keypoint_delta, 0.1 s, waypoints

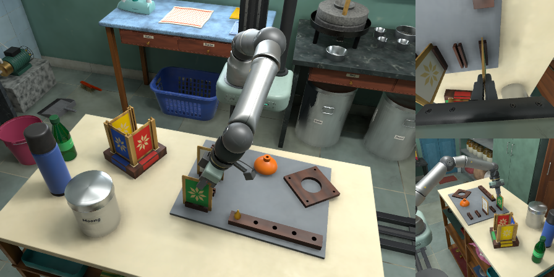R -12 758 631, -41 91 9, -31 -5 -95, 3. Camera 884, 1 67 74, 100 -1 0

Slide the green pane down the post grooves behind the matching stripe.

R499478504497500494500500502
